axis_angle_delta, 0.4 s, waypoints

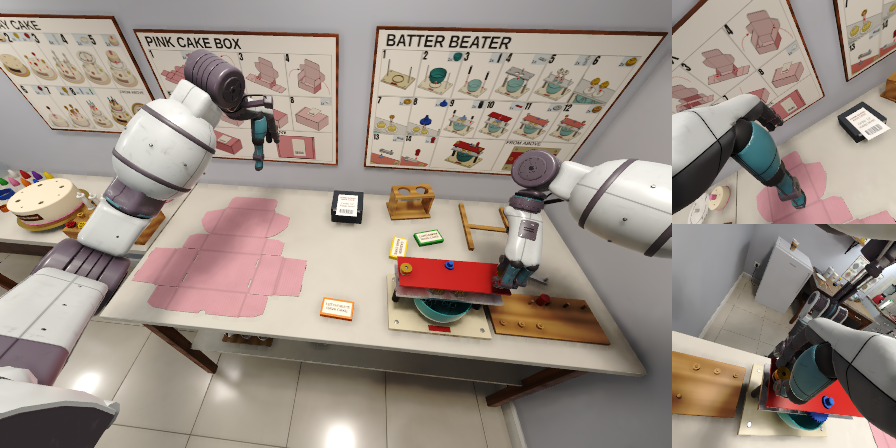R 504 -359 194, 1 -1 -100, -97 26 -1, 20, tips 22 37 153, 34 78 154, 9 77 154. L 744 287 347, 0 0 -100, -100 0 0, 119, tips 21 13 152, 30 -130 154, 6 -130 154. Base. Camera 108 10 748, 68 8 -73, 12 -99 0

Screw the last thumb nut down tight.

right position: -0.1 -0.1 0.1; rotation: 0.02 -0.01 -1.00 43.9; gripper: 0.4; thumb: 0.2 1.6 -0.4; index: -0.1 -0.7 -0.2; middle: 0.0 -0.6 -0.2
left position: -0.1 0.0 0.1
base: 0.0 0.0 0.0
